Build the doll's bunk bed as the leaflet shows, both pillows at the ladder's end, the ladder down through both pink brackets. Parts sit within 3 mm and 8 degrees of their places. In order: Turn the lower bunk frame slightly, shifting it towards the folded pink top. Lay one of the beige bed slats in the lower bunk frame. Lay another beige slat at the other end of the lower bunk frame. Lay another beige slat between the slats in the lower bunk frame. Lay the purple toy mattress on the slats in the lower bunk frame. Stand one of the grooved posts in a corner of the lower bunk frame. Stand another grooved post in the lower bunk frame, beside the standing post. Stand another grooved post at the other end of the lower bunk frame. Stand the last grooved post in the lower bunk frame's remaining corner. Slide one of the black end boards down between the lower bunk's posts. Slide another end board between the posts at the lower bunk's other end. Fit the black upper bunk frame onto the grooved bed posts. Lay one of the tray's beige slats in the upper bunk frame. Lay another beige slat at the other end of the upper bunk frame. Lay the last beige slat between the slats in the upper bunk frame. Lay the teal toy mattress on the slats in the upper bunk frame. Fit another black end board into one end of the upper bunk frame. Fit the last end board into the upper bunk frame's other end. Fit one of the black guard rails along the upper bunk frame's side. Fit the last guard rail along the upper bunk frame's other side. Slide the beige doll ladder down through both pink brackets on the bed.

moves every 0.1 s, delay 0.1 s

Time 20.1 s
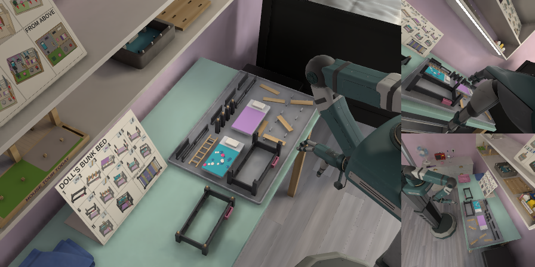C549 R596829501467588534445453569096t515488623i521606624m504606625e591733513

hold
R491499509
R478498522500499500500
R469497531
R467497533
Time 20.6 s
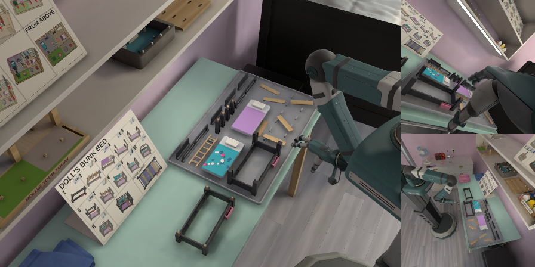C549 R588829509466588533445453569096t515488623i521606624m504606625e589724514

R468492532
R470485530
R471479528500500500500
R473475527
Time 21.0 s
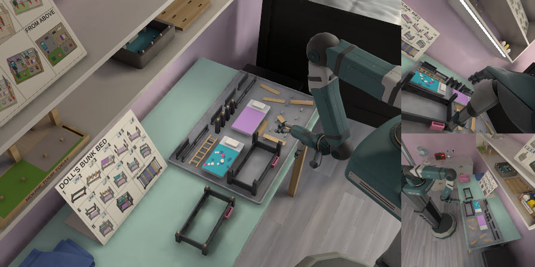C549 R575823523466588533444453568096t515488623i521606624m504606625e588709514

R476473524500500500500
R480472520
R487467513
R494461506
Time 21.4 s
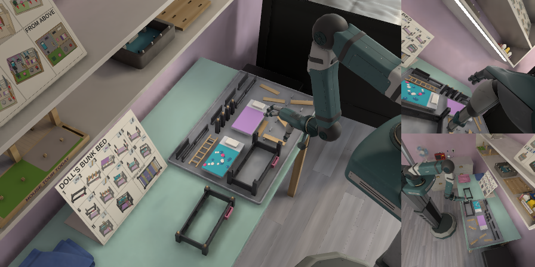C549 R566810532466588533444453568096t515488623i521606624m504606625e590691511

R492461507499500501500
R485465515
R485476515
R493490508
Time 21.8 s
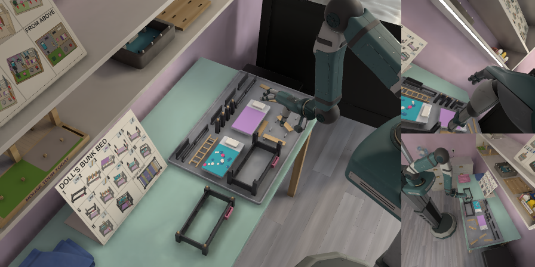C549 R561796536465588532445453569096t515488623i521606624m504606625e594675507

hold
hold
R500500500
R500502500
R500506500e500506500
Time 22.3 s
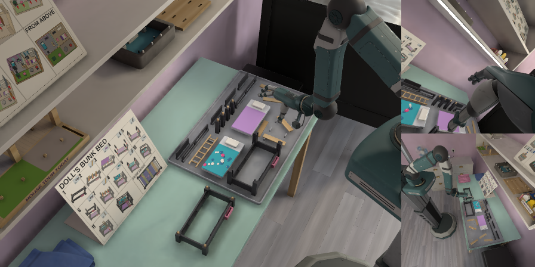C549 R561796537465588532445453569096t515488623i521606624m504606625e594675507

R500512500e500512500
R500517500e500517500
R500522500e499522501
R500525500e498526502
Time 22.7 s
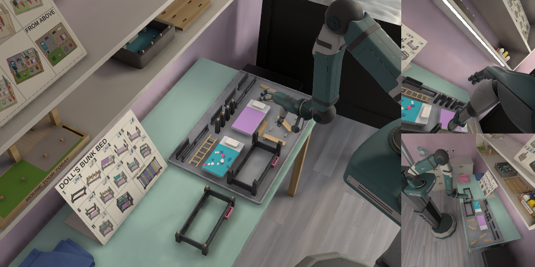C549 R561803537465588532445453569096t515488623i521606624m504606625e594682507

R500523500e499523501
R500520500e500520500
R501520500e500520500
R501518500e501519500
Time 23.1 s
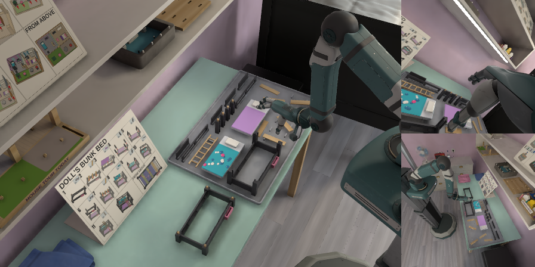C549 R561813537465588532445453569096t515488623i521606624m504606625e594692507

R500519501e500519500
R500519500e500519500
R500518500e500519500
R500517500e500518500
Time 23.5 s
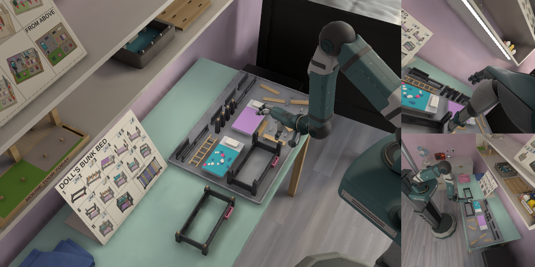C549 R561821537465588532445453569096t515488623i521606624m504606625e594700507

R500517500e500518500
R500517500e501517500
R500518500e501518499
R500521500e500521500
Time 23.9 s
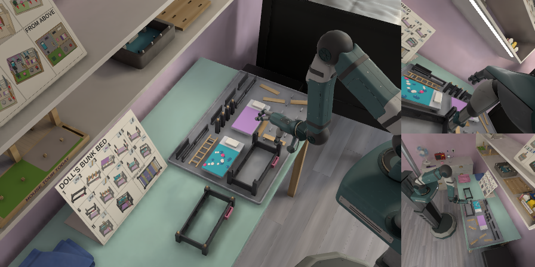C549 R561829537465588532445453569096t515488623i521606624m504606625e594708507

R500521500e500521500
R500520500e500520500
R501519500e501519500
R501516500e502516499
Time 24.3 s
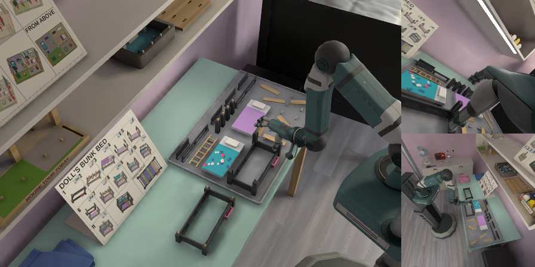C549 R561838537465588532445453569096t515488623i521606624m504606625e594717507

R500511500e502511498
hold
hold
hold
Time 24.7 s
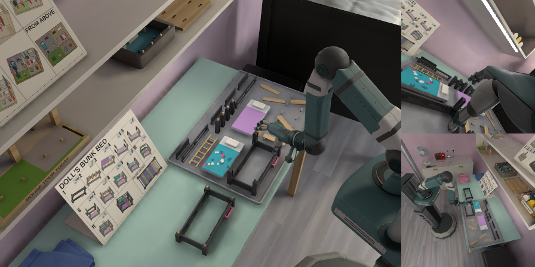C549 R561840537465588532445453569096t515488623i521606624m504606625e594719506

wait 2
Rt500499500i500501500
Rt500494498i500507497m500504498
Rt499486493i500514492m500512493
Rt500481488i500518488m500517489
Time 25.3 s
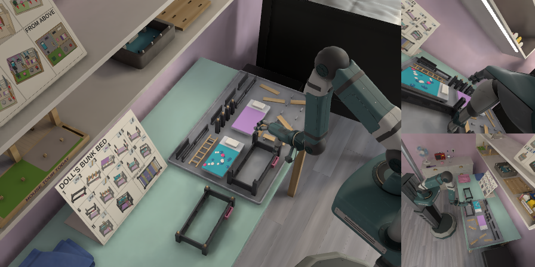C549 R561841537465588532445453569096t515482621i521610622m504611623e594720507

Rt501482487i500519485m500516488
Rt502488489i500513488m500512490
Rt499494494m500508493
Rt500498497
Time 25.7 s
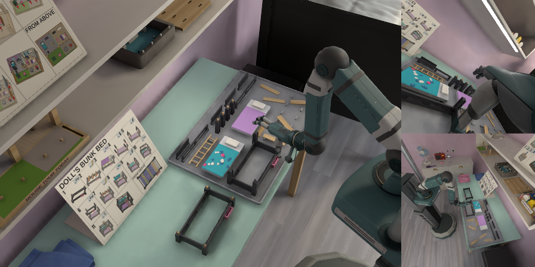C549 R561841537465588532445453569096t516464607i521629608m504628610e594720507

Rt498499499
Rt500500499 B498500503
B492500512
B482500527
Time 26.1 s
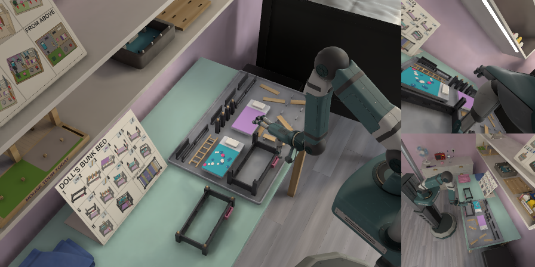C549 R560841535465588531444453568096t515464606i521630607m504630608e594720505

B473499541
R501499498 B464498554
B458498563
B454497568
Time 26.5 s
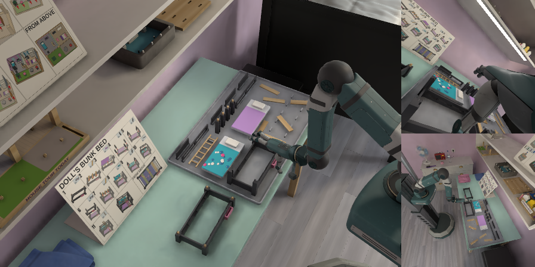C549 R557841508460588526434453559096t515464606i521630607m504630608e595720484

B452497573
R500500499 B451497572
B454497568
B458497563
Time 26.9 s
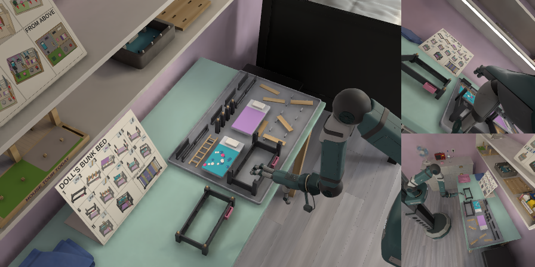C549 R559841470456588517423453543096t515464606i521630607m504630608e601720455

R499500501 B464498553
B472499540
R500500501 B481499526
R499501502 B491499513
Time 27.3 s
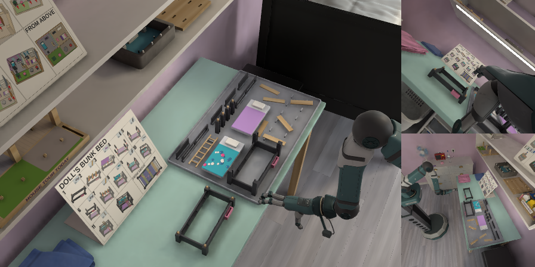C549 R564840449454588511418453533096t515464606i521630607m504630608e608720439

R499501502 B501500508
B509500517
R499501500 B515500533
B521500547
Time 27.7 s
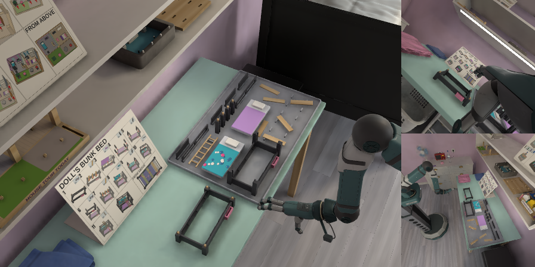C549 R559841443453588508417453529096t515464606i521630607m504630608e604720436

R500500499 B526501558
R499500499 B530501568
B532502573
B534502575
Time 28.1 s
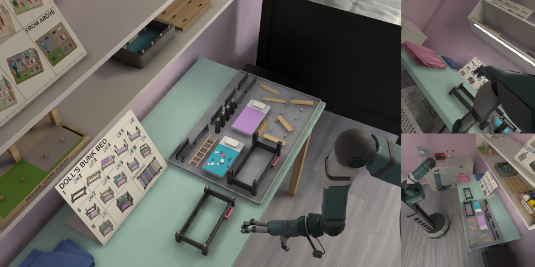C549 R544841420453588499413453512096t515464606i521630607m504630608e589720421

B533502574
B531502570
B528502564
B524501553
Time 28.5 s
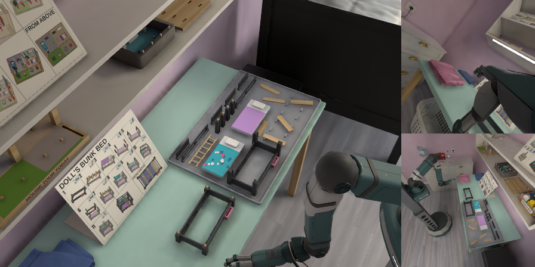C549 R532841393454588490412453494096t515464606i521630607m504630608e576719403

B518501540
R500500501 B512501527
hold
R501500501
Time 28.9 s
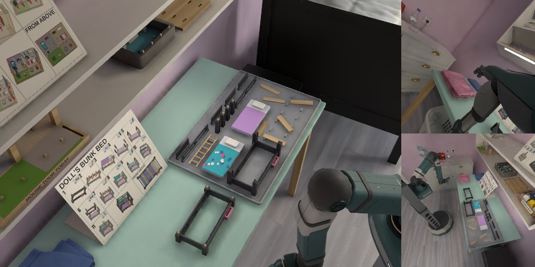C549 R528841380455588486413453486096t515464606i521630607m504630608e571720395

hold
R500500501
hold
hold
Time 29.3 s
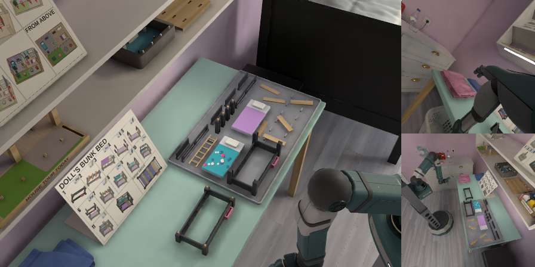C549 R528841381455588486413453487096t515464606i521630607m504630608e571720395

hold
R493502520500505497500t500507507i500488509m500490509
R486505540501510493500t500510509i500494505m500495504
R483505548500512492500t500507506i500495503m500498501
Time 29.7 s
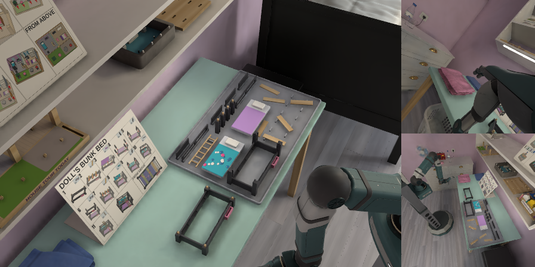C549 R526842390458590490410458493096t515469611i521623613m504624614e571719401

R483505549500512492500t500499499i500496503m500495503
R484505549500512492500t501500500m500496504
R484505550500512492500t500500501m500496504
R483505551500511492500t500502502i500498502m500497503
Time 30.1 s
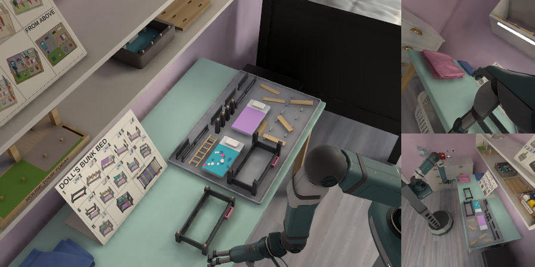C549 R519845410468595495406469510096t516471613i521619616m504621616e572716413

R483505551500511492500t500503502
R483505550499511492500t500503502m500498501
R484505550499511493500t500506502i500494502m500496501
R484505551499510493500t500516507i500487505m500493502
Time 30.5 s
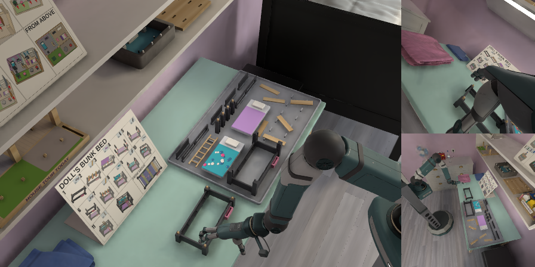C549 R512847431479598498405480526096t515475616i521617617m504618618e573716425

R484505551498510492500t500501501i500501500m500501500
R484505551498510492500t500497499i500505498m500503499
R484506550498509493500
R484506550498508493500
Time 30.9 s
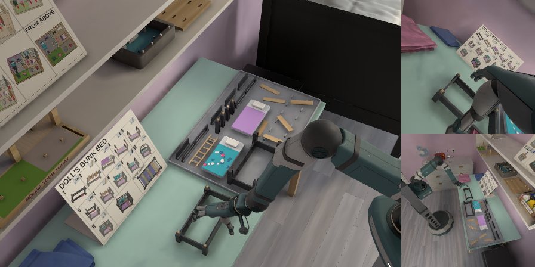C549 R506850452490599496409492540096t515477617i521617617m504618618e573720435

R485508547498508494500
R490515534498506496500
R495522519499503498500
R499516508
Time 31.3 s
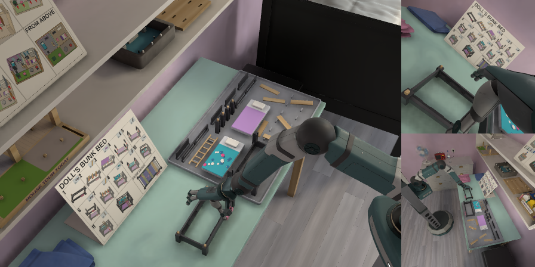C549 R501857466497600493412500547096t515476616i521618617m504619618e572728442

R500506503
hold
R501500501500500500500
hold
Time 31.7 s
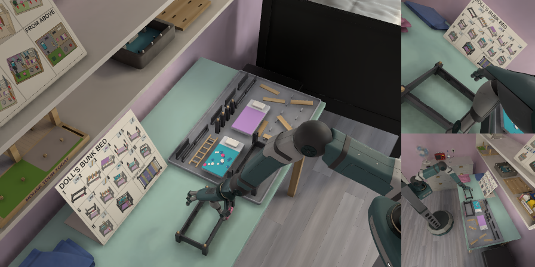C549 R501858467497600494412500548096t515476616i521618617m504619618e572730443

R500501500
R500508500
R500516499
R500518500
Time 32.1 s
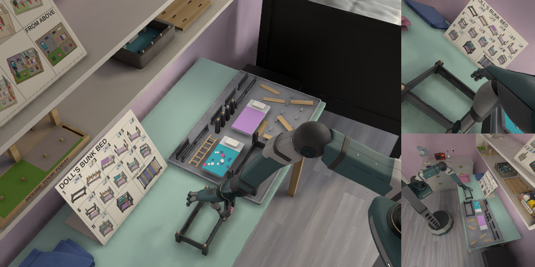C549 R501861467497600494412500548096t515476616i521618617m504619618e571733443

R501516500
R500513500
R500513500
R500513500
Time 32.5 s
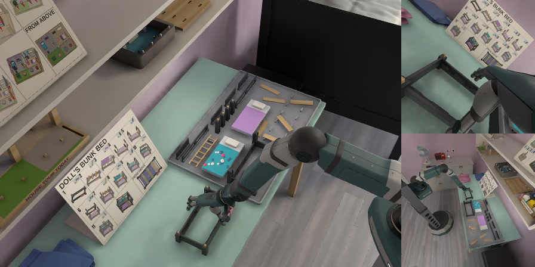C549 R502868467497600494412500548096t515476616i521618617m504619618e569738444

R500512500
R500507500
hold
hold
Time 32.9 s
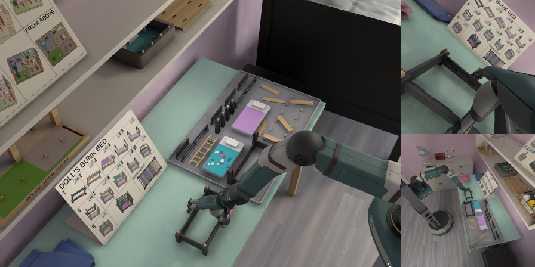C549 R502871467497600494412500548096t515476616i521618617m504619618e569741444

Rt500502501i500495503m500495503
Rt500505503
Ri500495503m500495503
Ri500496503m500495503
Rt500499500i500496503m500496503
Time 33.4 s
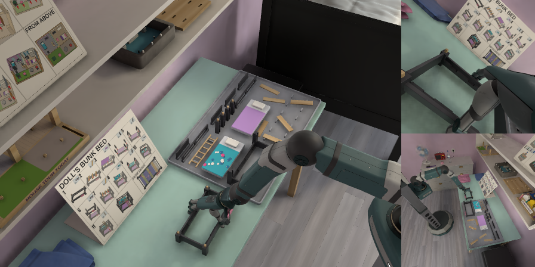C549 R502871467497600494412500548096t515480619i521613620m504613622e569741444

Rt500497498i500501500m500496503
Rm500495503
Ri500500499m500494502
Ri500498501m500499500
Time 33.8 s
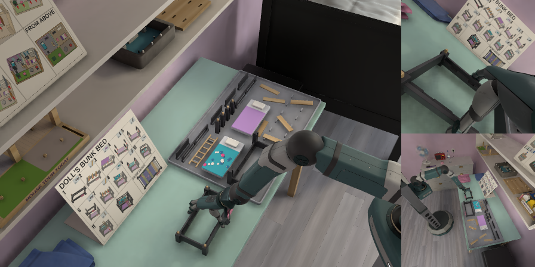C549 R501871467496600494412500548096t515477617i521614620m504608625e569741444

Rt500513505i500487505m500494501
Rt501527508i500478507m500490501
Rt501538507i499471506m500485501
R501500500m500485501
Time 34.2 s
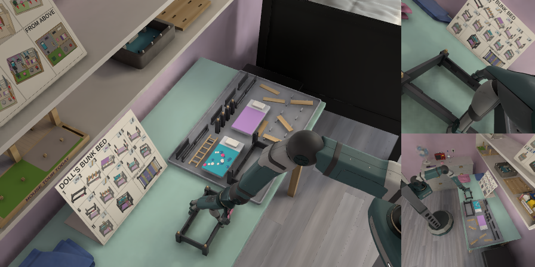C549 R502871467496600494412500548096t515482619i521609622m504606625e569741444

R500496500t501537505i499471506m500482501
R500490500
R500483501
R501481501
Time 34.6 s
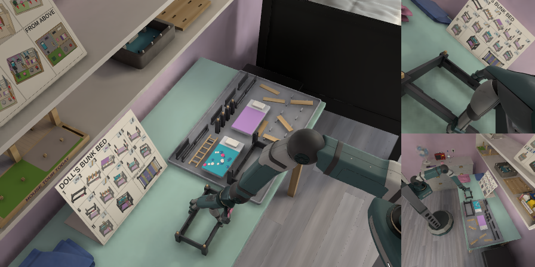C549 R502867467496600494412500548096t516484621i521610622m504607625e570737444

R500486501
hold
hold
Rt498533503i499468506m501479501
